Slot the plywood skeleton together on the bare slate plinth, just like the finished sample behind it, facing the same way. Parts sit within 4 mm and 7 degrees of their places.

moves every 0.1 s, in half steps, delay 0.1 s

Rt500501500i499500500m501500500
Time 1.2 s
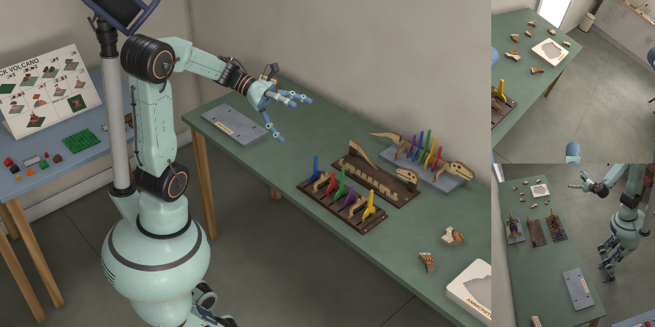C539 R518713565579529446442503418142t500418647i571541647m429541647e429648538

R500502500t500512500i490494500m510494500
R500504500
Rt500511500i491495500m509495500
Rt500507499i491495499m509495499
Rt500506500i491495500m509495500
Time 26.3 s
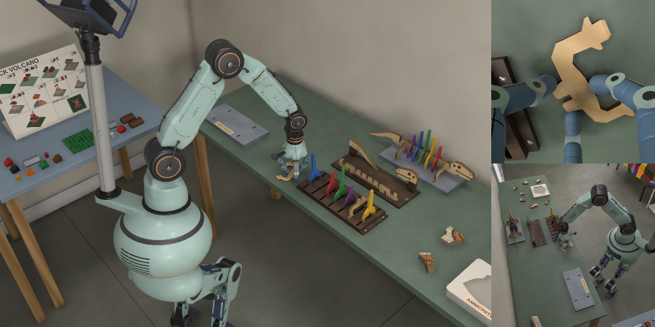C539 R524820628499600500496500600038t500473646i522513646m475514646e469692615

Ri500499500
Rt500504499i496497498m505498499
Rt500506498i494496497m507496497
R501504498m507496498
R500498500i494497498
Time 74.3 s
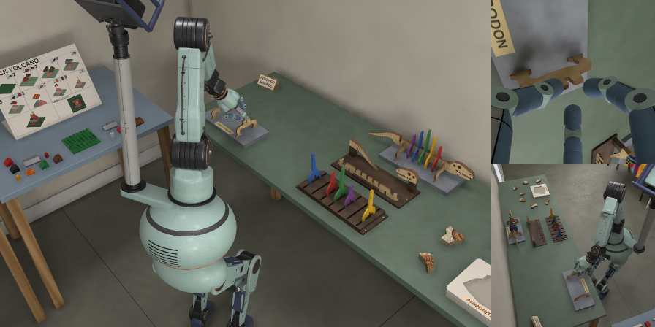C539 R475795692546585526588452502023t500481647i517510647m482510647e445675624

R506396496498498499500
R514404492496496499500
R532426482494490500500
R552450475493482502500
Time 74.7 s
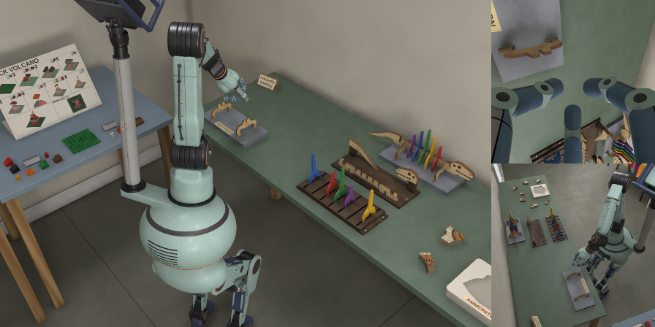C539 R477773691545585526587452505024t500481647i517510647m482510647e443670606

R572476463489476500500
R588496454487470500500
R594506450485468499500
R596510449485466499500
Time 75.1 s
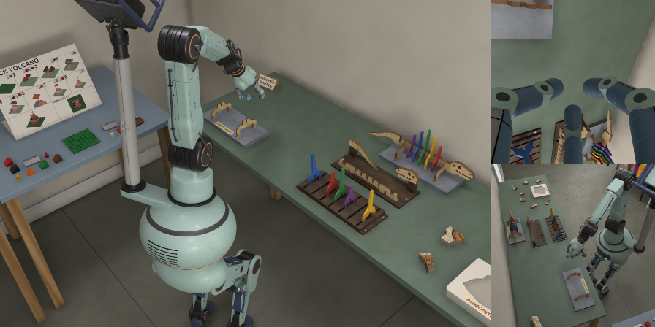C539 R493769683539588528585454525024t500481647i517510647m482510647e439669597

R596514449485466501500
R594514448485466501500
R594514448485466499500
R593516447487466500500
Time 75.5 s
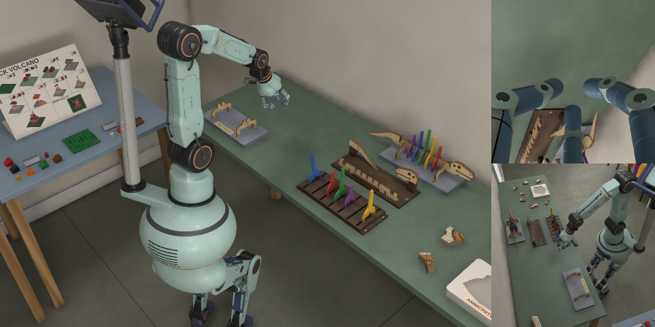C539 R514772671531591527576459550024t500481647i517510647m482510647e438669603

R589520446487466500500
R589522444485466499500
R586524442485466501500
R584528442485468501500
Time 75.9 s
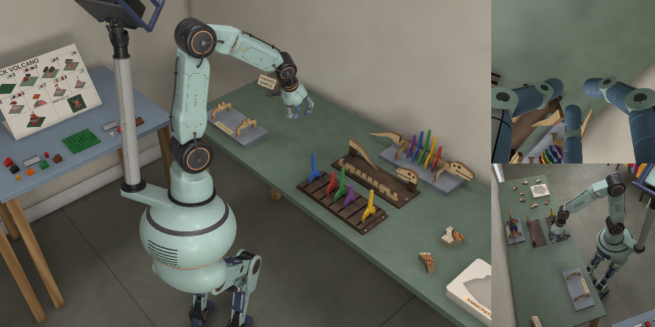C539 R533776659524594526561465571024t500481647i517510647m482510647e449672611

R583530439485468499500
R579532438485466499500
R577532437485466499500
R578536435485468501500
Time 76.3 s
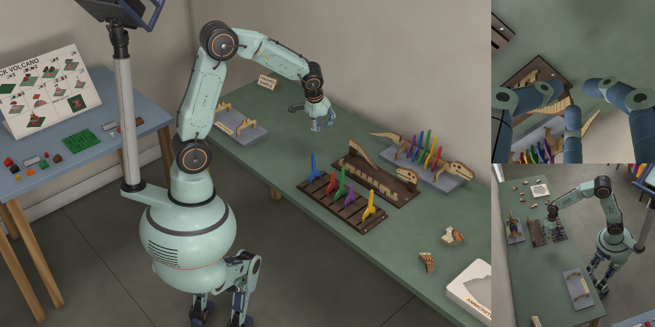C539 R551783646517596522541473587024t500481647i517510647m482510647e466676615

R577540433485468501500
R574540434487468500500
R572540433487468500500
R573542431485466501500
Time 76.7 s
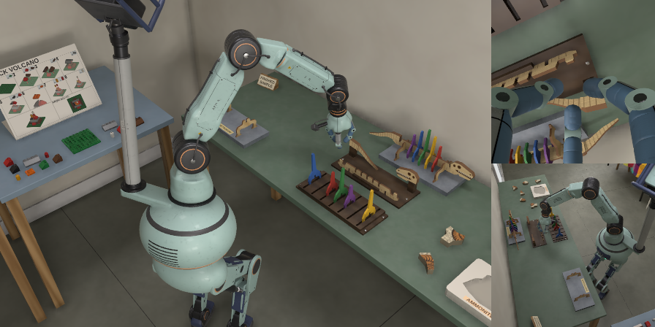C539 R567791632512598516519482597024t500481647i517510647m482510647e483684614

R572542433485468501500
R570540434487470500500
R560534443489474500500
R547532456492478499500
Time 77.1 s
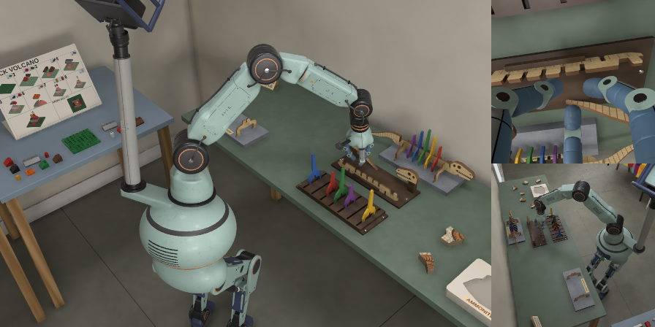C539 R582800617507599509495492600024t500481647i517510647m482510647e499695611

R530532473494486500500
R513530488496494499500
R504520495
hold
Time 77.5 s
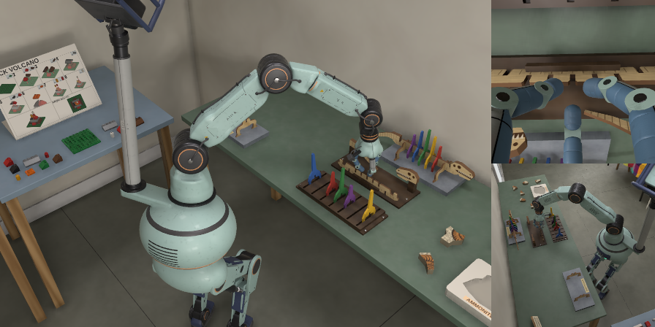C539 R588807612507600506486495599024t500481647i517510647m482510647e507703608

hold
R499500502
hold
hold
R500510500
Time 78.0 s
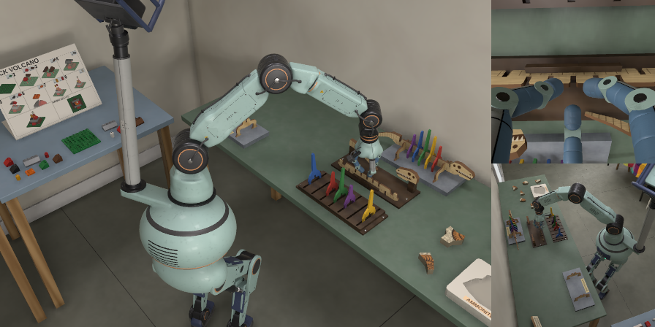C539 R588807612507600506486495599024t500481647i517510647m482510647e507703608

R500520500
R500524500
R500524500499502502500
R500524500
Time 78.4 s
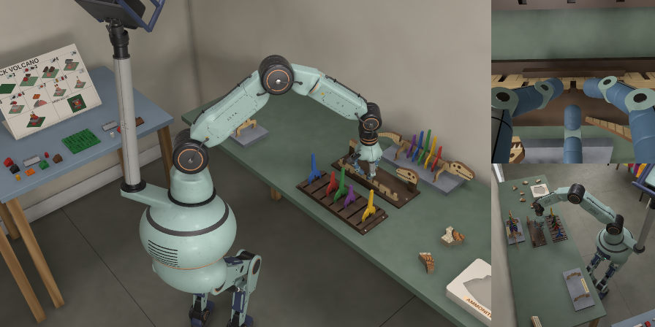C539 R588811612507600506487495599024t500481647i517510647m482510647e508704608

R500522500
R500514500
hold
hold
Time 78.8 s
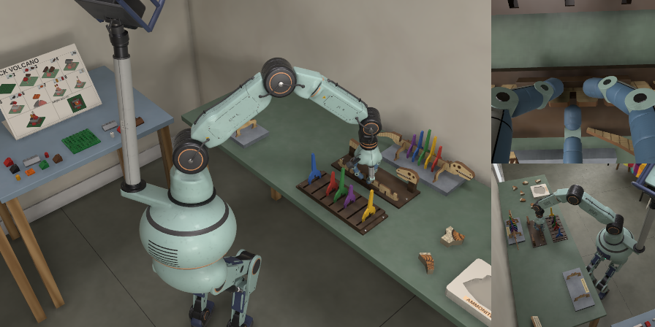C539 R588815612506600505487496599024t500481647i517510647m482510647e510706609

hold
Rt500505500i495497500m505498500
hold
Rt500505500i495497500m505498500
Rt500505500i495496500m505497500
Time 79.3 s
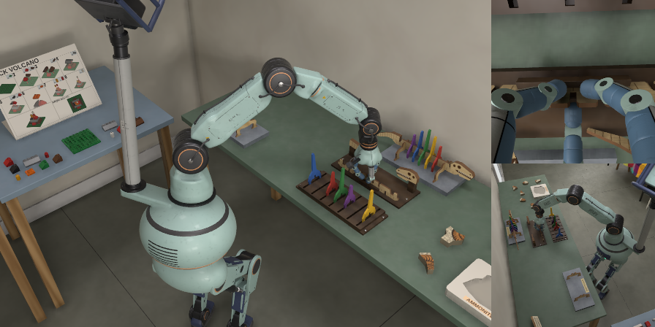C539 R588815612506600505487496599016t500485647i513508647m486508647e510706609

Rt500505500i495497500m505497500
Rt500505500i495497500m505497500
Rt500501500i494497499m501499499
Rt500501500m503498499
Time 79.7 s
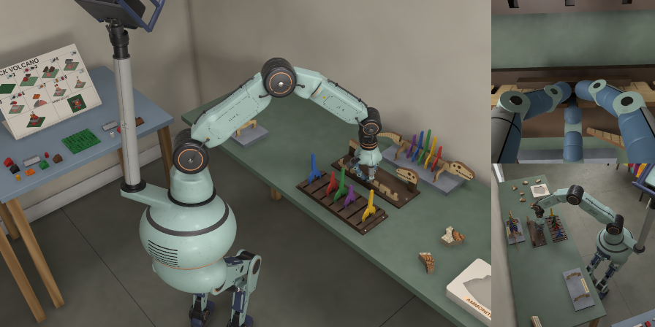C539 R588815612506600505487496599007t500489647i510505648m489507648e510706609

Rt500504498i494498496m507496496
Rt500508496i491497494m512493493
Rt500510495i489496493m514491492
Rt500508496
R500494500i491497495
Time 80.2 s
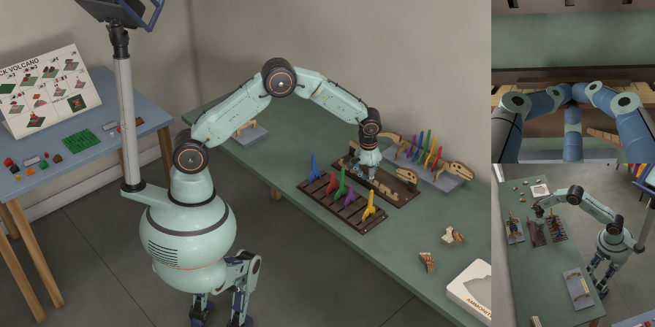C539 R588815612506600505487496599003t500492646i507502646m489506647e510706609

R500482500
R500474500i490498495
R500472500
R500478500
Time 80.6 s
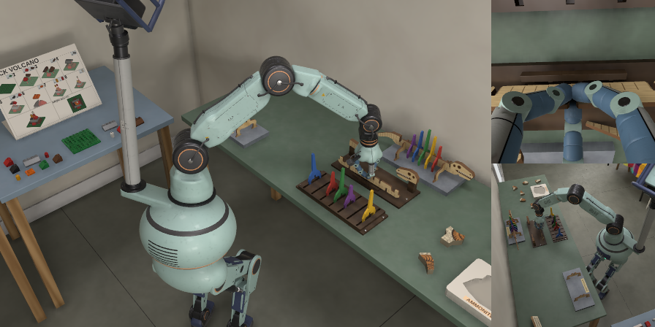C539 R588811612506600505487496599003t500492646i507502646m489506647e509705609

hold
hold
Ri490499495
hold
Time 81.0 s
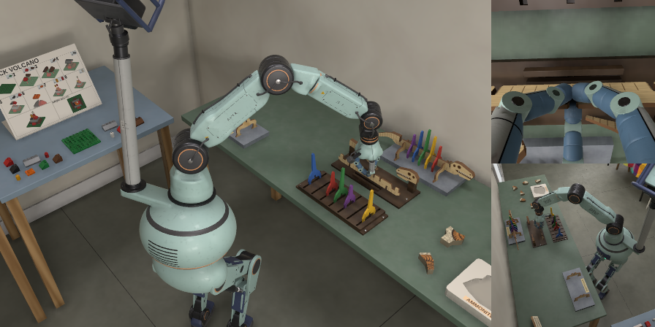C539 R588809612506600505487496599003t500492646i507502646m489506647e508704608

R497492503
R493478508
R481474521t499507496i490500496m513491492
R463482537
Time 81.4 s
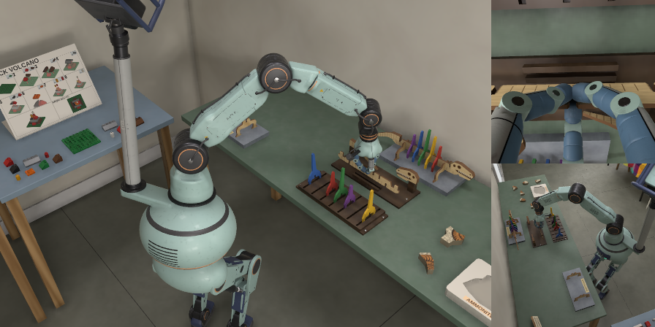C539 R587807612506600505487496599003t500492646i507503646m489506647e507703609

R447488555
R434490567
R427490575
R424490578
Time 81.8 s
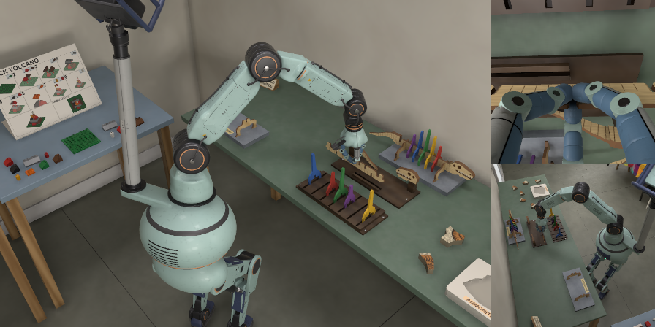C539 R574803625507600505488496599002t500492646i507503646m489506647e498695614

R426490577502500501500
R424490576
R422490576i491501496m513490491
R422490577500500500500
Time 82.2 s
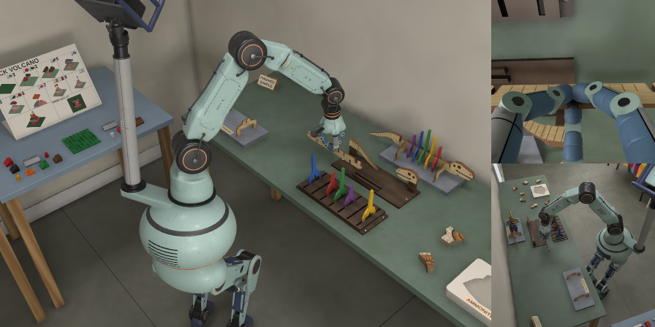C539 R558801642507600505488495599002t500492646i507503646m489506647e487688620

R422490576
R419488574503500499500
R418488572i490495494m513493493
R416490569
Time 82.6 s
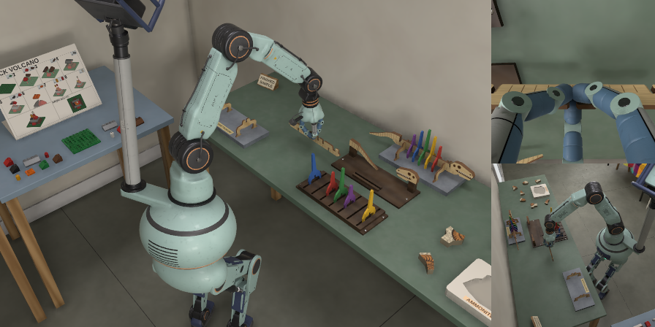C539 R540799658508599506488495599002t500492646i506503646m489506647e475683624

R417490567
R415490566
R411490565
R412490563502500501500
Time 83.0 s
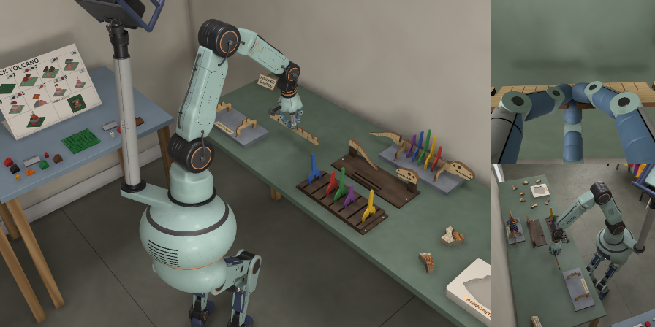C539 R522797673508599506488495599002t500492646i507502646m489506647e465680626

R410492562
R410490562
R410490558
R408490557502500501500
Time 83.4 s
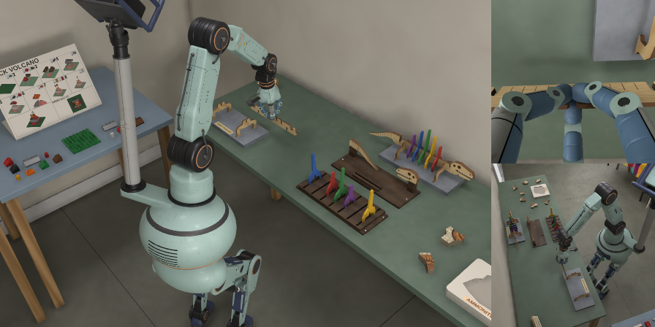C539 R502795686509599506488495599002t500492646i507502646m489506647e458678627

R408490557
R408490557
R409490555i489497494m512491492
R411492554
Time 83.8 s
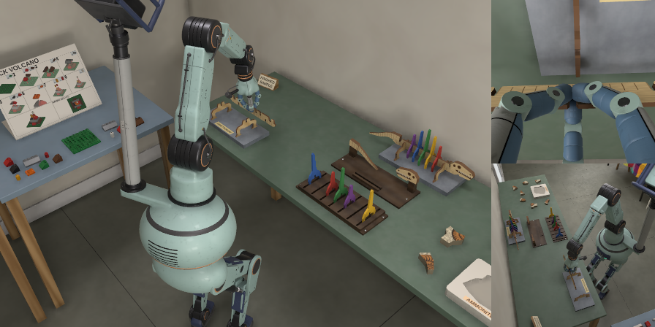C539 R482792699509599506488495599002t500492646i507502646m489506647e452678629

R422494550502500501500
R438496539
R458504527
R477518515
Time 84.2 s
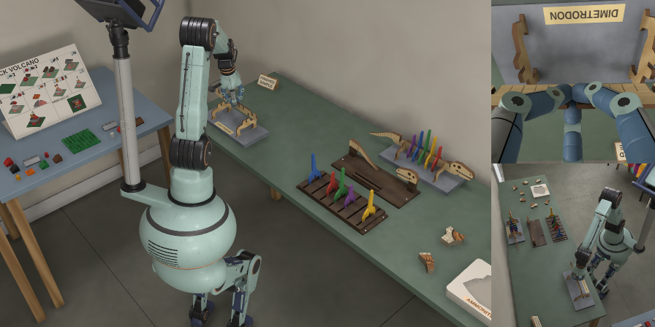C539 R467791708510599507488494599002t500492646i506502646m489506647e449679633

R492522505
R497512501
hold
hold
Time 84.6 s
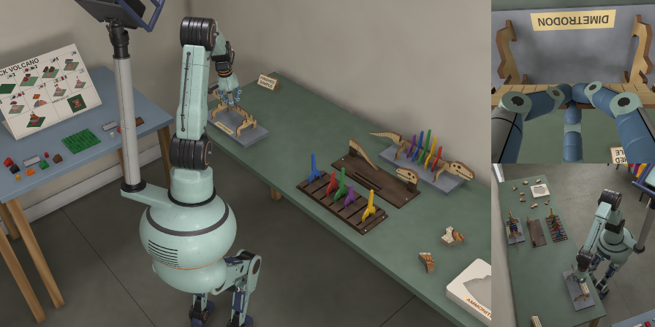C539 R465794709509599507488494599002t500492646i506502646m489506647e448680636

hold
R497506501498498499500
R497512501497496501500
R497512501
R500508500
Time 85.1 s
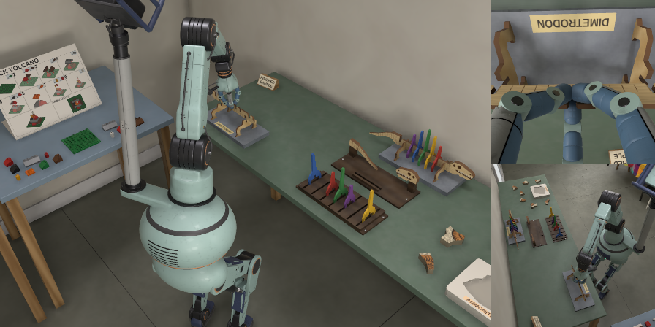C539 R464796710508599506486495599002t500492646i506502646m489506647e449681637

R500508500
R500510500
R500516500
R500518500
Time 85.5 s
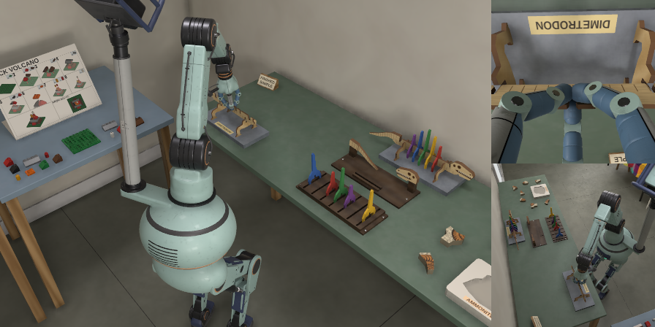C539 R464798710508599506486495599002t500492646i506502646m489506647e449681638

R500518500
R500518500
R500520500
R500520500
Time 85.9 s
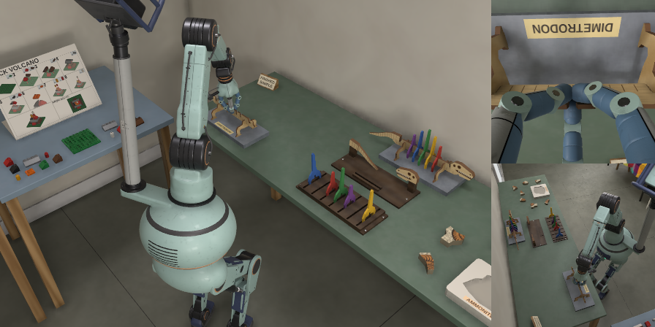C539 R464802710508599506486495599002t500492646i506502646m489506647e449683640

R500514500i489498495m512491493
R500506500
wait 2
Rt500504498i495499497m506496496
Rt500499500i500500499m501500500
Rt500498500i502501500m498501500
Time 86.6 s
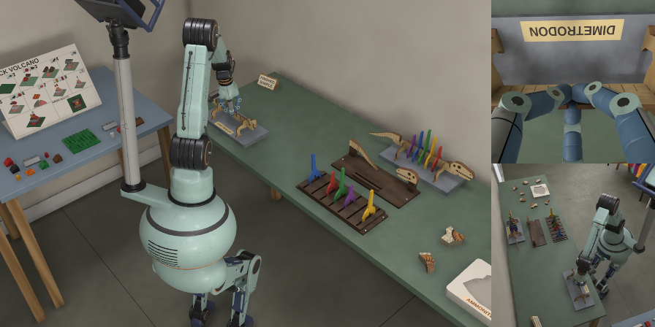C539 R464805710508599506486495599003t500492646i506502646m489506647e449684642

Rt500496500i504502500m497502500
Rt500490500i510507500m492504499
R500502500t500489500i511508500m492505499
Rt500493501i508506501m496502500
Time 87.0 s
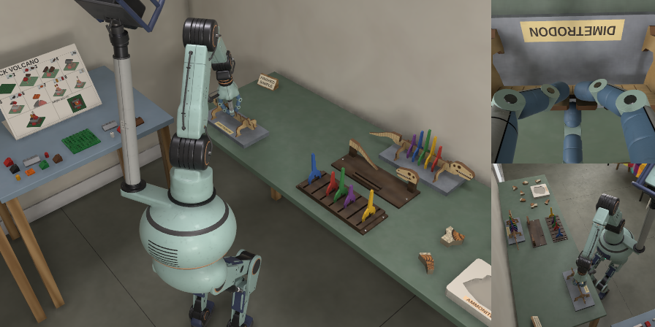C539 R464805710508599506486495599015t500485646i512506645m484509647e450684642

Ri503503501m500501500
hold
hold
hold
R500482500t500494500i505503500m495502500
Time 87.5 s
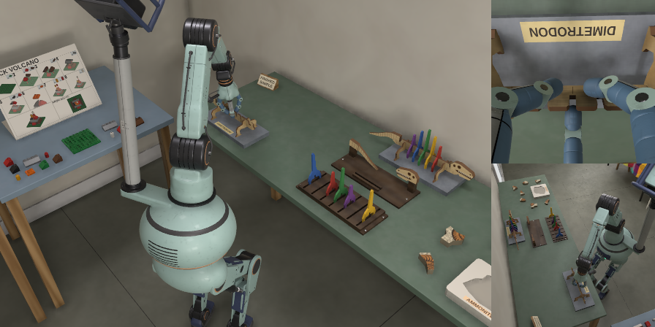C539 R464805710508599506486495599025t500480647i517510646m482511647e450684642

R503462499
R506446496m496502500
R512446492498500499500
R531460480497500497500
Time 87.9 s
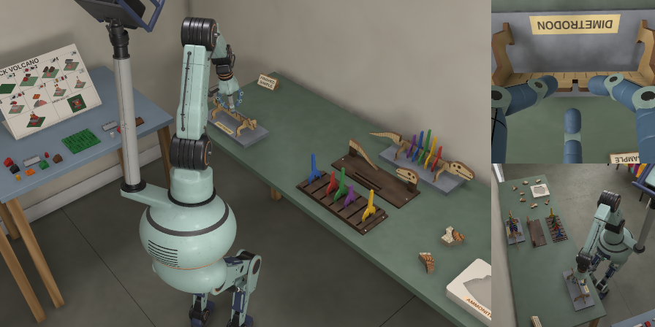C539 R465796709508599506486495599035t500474647i522513646m478512647e449681638

R551480466
R567492453497500497500
R579496444497500497500
R585500440495500496500
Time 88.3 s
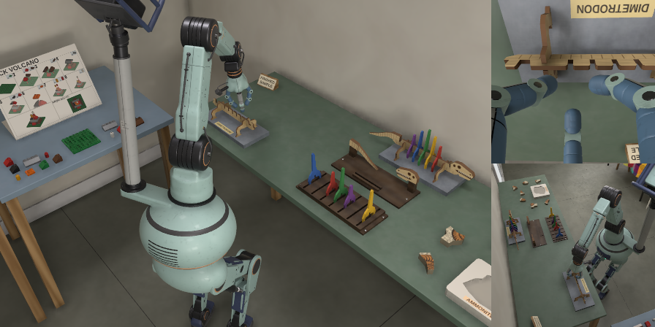C539 R477792701510599504486497599036t500474647i522513646m478513647e450678632

R589500439495500496500
R589500439495500496500
R590498438493502495500
R590498438493502495500
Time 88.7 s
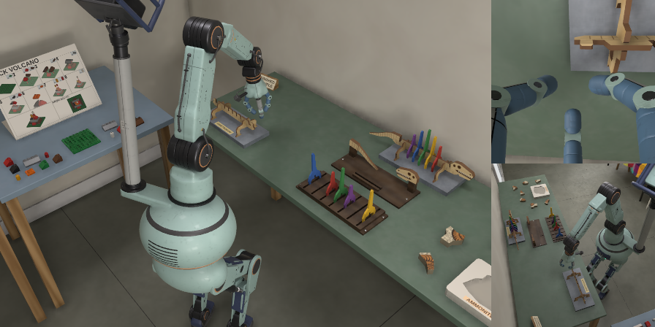C539 R496792687512599501486500599036t500474647i522513646m478513647e454677627

R589500439496500494500
R590500438496500494500
R590500438493500495500
R590498438493500495500
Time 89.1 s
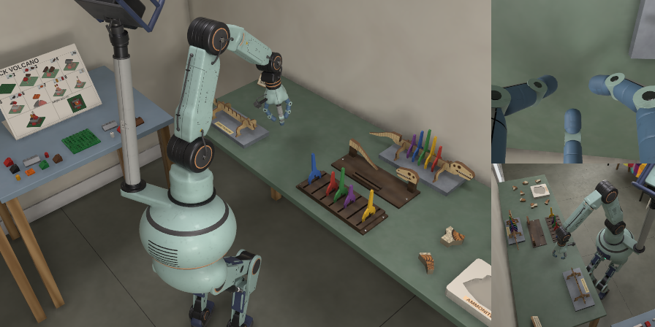C539 R515792674515599498486504599036t500474647i522513646m478513647e458677625

R592498438496500494500
R592498438496500494500
R592500438493500495500
R589500439493502495500
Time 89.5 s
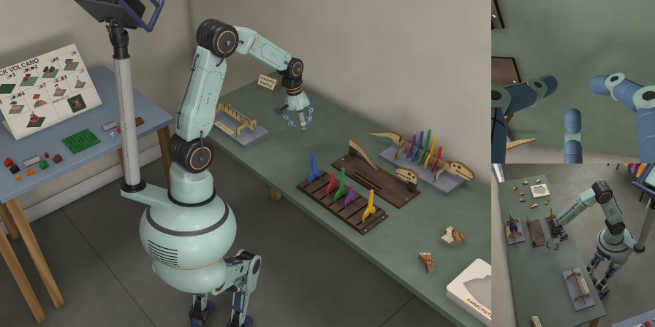C539 R535791660518598495486507599036t500474647i522513646m478513647e464679624

R589500439496502494500
R590498438496500494500
R589498439495500496500
R591500440495500496500
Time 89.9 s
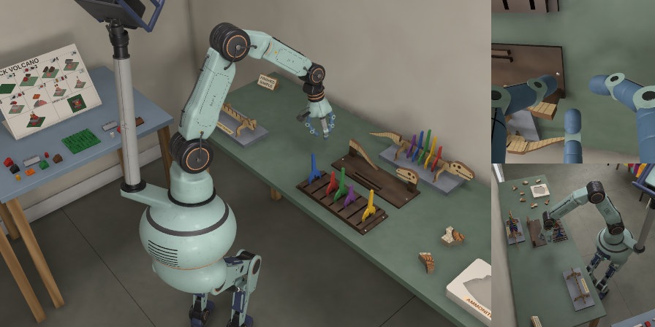C539 R555791647520598492487511599036t500474647i522513646m478513647e473682623

R589500439496500494500
R590500438494500493500
R590498438
R589498439495500496500
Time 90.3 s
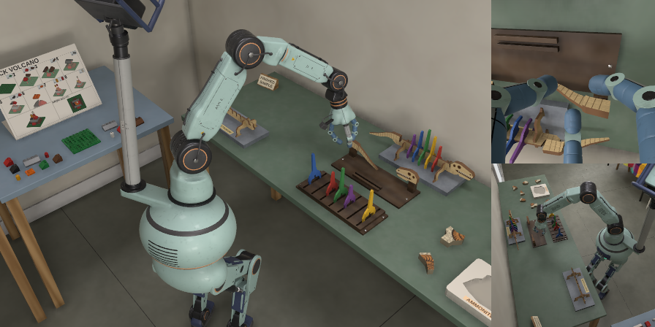C539 R574791633523597489487515598036t500474647i522513646m478513647e485687621

R590500438494500493500
R589500439494500493500
R587500439495502496500
R589500439495502496500
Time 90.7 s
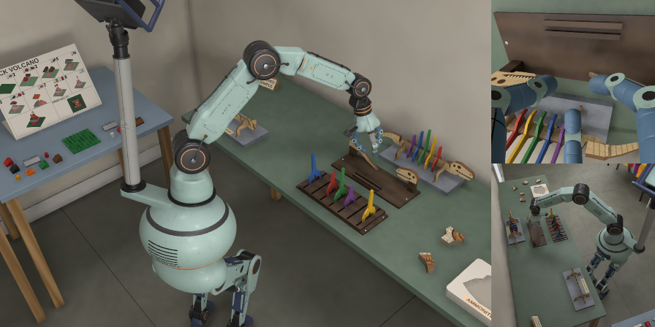C539 R591791622525596486488518598036t500474647i522513646m478513647e497696617

R589498439496500494500
R584498442496500494500
R579500444496500494500
R569502453
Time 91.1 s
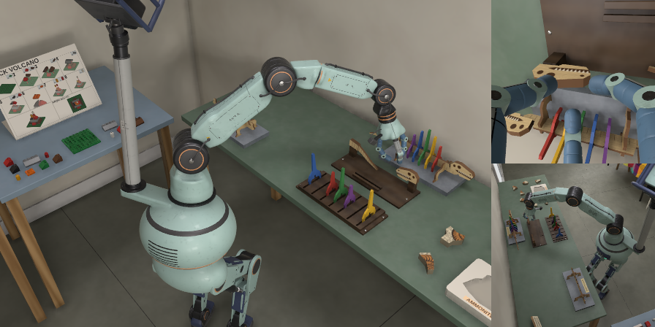C539 R613791607528595482489521597036t500474647i522513646m478513647e510707612

R555504463497500497500
R534514477
R517522489
R505516498
